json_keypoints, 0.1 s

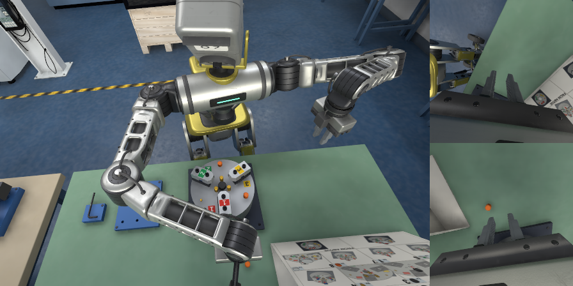R 513 -89 77, -1 -1 -100, -17 -99 1, 28. L 269 256 195, 0 -1 -100, 99 15 0, 23. Base. Camera 603 -133 757, -58 9 -81, 23 97 -6
{"right": {"points": [513.7, -88.2, 197.0, 517.2, -65.4, 76.8, 508.9, -112.9, 77.2]}, "left": {"points": [269.1, 257.5, 315.2, 290.4, 259.6, 195.1, 247.9, 252.9, 195.2]}, "base": [0.0, 0.0, 0.000]}

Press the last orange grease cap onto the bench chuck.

{"right": {"points": [529.8, -67.8, 179.5, 534.2, -44.7, 59.4, 525.9, -92.2, 59.6]}, "left": {"points": [278.2, 309.9, 313.7, 299.3, 313.5, 193.7, 256.9, 306.6, 193.7]}, "base": [-0.1, 0.0, 0.000]}
